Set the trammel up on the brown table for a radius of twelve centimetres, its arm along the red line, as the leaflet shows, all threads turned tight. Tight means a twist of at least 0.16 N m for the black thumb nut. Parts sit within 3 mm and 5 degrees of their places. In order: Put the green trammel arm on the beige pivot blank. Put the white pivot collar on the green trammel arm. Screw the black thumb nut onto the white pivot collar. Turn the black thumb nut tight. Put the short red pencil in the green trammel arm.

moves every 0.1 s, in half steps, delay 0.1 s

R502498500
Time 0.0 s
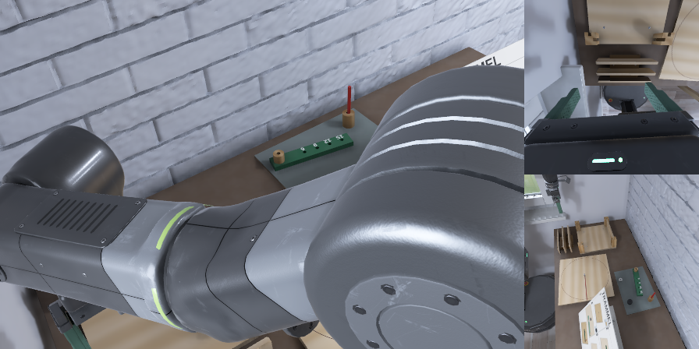C542 R450635338500600500580500560110e517541285

B500497500
B501488500
B503477500
R506500503 B504465500
B504455499
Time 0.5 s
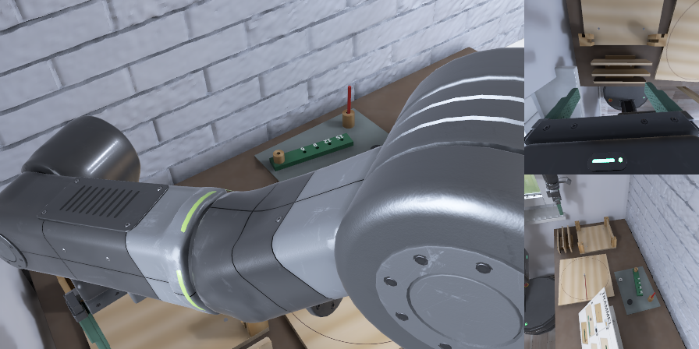C542 R455635343500600500580500560110e520541289

B505447499
B506442500
B507438500
B507435500
R502498500 B506435499
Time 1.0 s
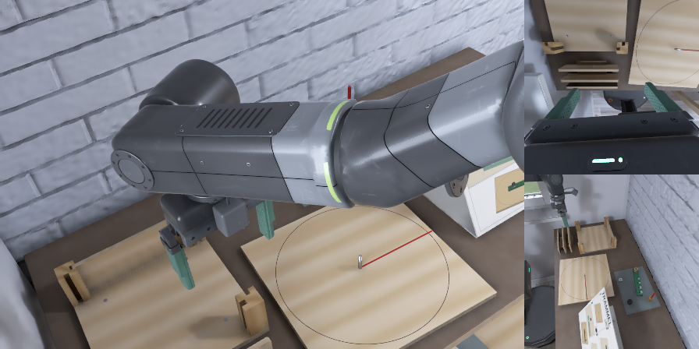C542 R478635364500600500580500560110e542541308

B506438499
B506444500
B505451500
B504459500
B503468500
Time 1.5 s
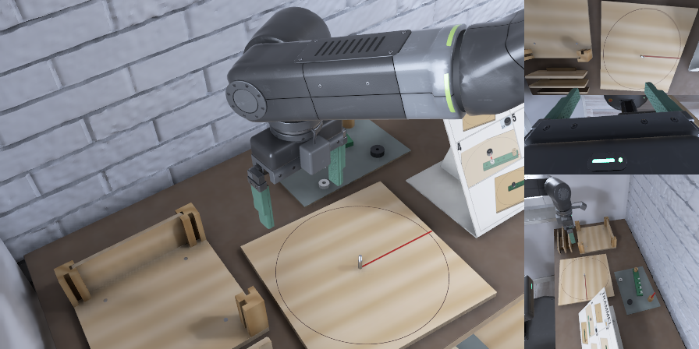C542 R501635385500600500580500559110e566541330

B502479500
hold
hold
hold
hold
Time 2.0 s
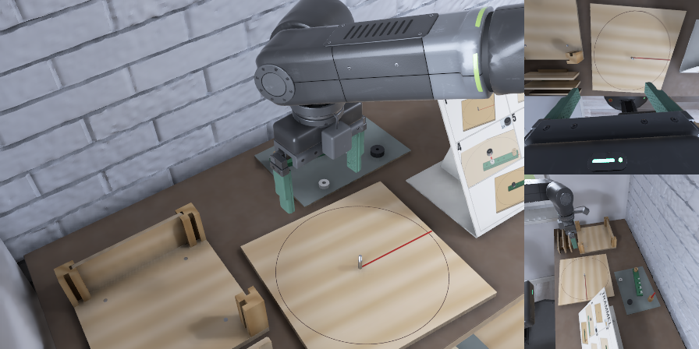C542 R506635389500600500580500560110e573541336

hold
hold
hold
R501512526500498500460
R501526557500492500460
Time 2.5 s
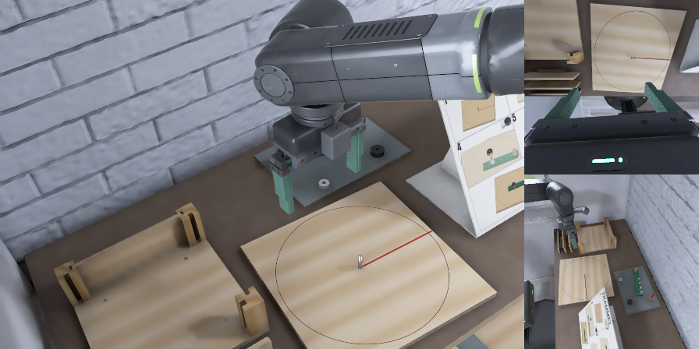C542 R506635390500600500580500560110e573541336

R499538587500478500460
R499546603500464500500
R500552611500454500500
R500554611502450500465
R500554611502448500500
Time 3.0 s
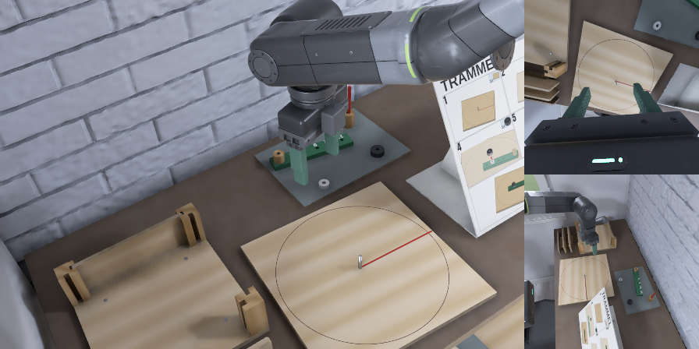C542 R506647416501600499559501581061e561547351

R500554611502448500500
R500554611502448502500
R501556609502448502500
R501556609502448500500
R501558609502448500500
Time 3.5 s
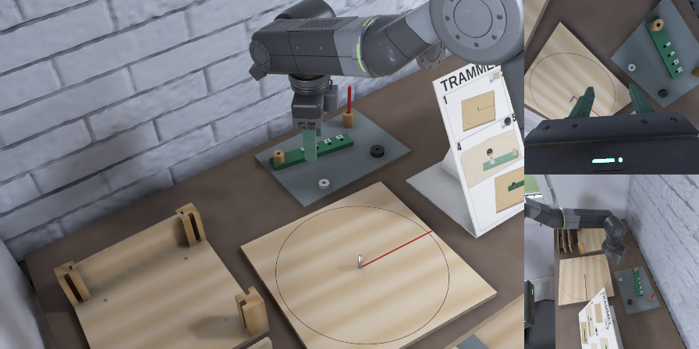C542 R506663446500600499514501599058e550561373

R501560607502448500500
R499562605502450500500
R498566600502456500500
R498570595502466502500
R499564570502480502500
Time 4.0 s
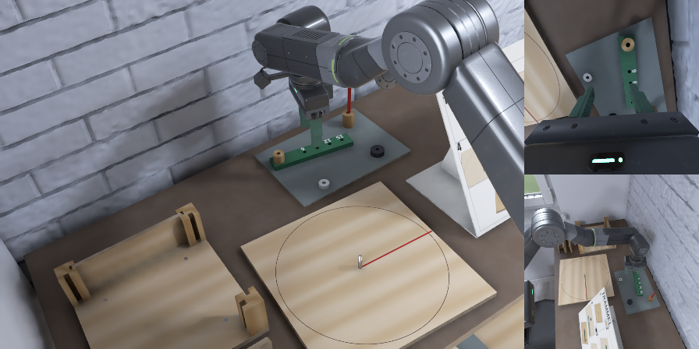C542 R505680475500600499470501595058e543585395

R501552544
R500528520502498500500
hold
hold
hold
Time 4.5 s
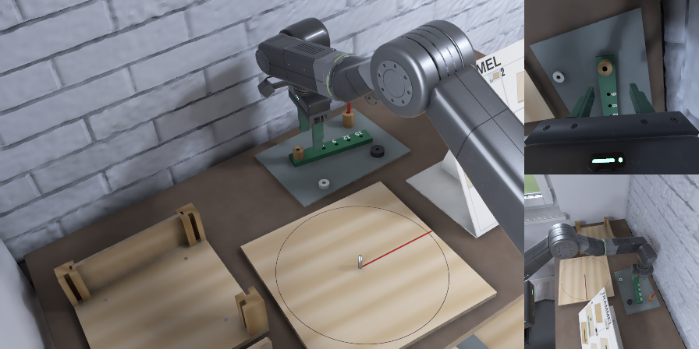C542 R506690484500600500464500593058e541599404

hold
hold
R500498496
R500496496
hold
